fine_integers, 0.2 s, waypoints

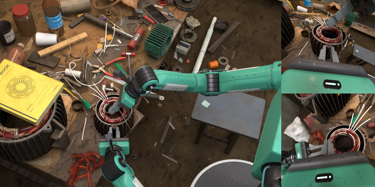R 692 68 181, 48 45 -75, 32 -89 -32, 1. L 660 118 120, 43 -81 -40, -89 -46 0, 16. Camera 342 660 1339, 20 -51 -83, -91 -41 3
69164,6818,18072,-25873,-3070,-7894,98,65985,11752,12017,19158,-11609,12561,1555

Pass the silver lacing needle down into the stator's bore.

69553,6399,18061,-26423,-1518,-6444,17,65974,11641,11897,19155,-11654,12520,909
